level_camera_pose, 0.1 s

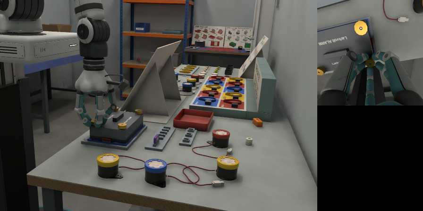R -174 297 860, 0 100 -1, -99 0 -16, 27, tips 0 -20 147, 20 -7 147, 13 18 147, -13 18 147, -20 -6 147. Base. Camera 1168, 1 28 96, 100 -4 0
R457574465500600499401500484027t500500500i500500500m500500500r500500500l500500500 B500500500

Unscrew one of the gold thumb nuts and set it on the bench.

R456574465500600499400500507021t500502499i497501499m498497499r502497499l502500499
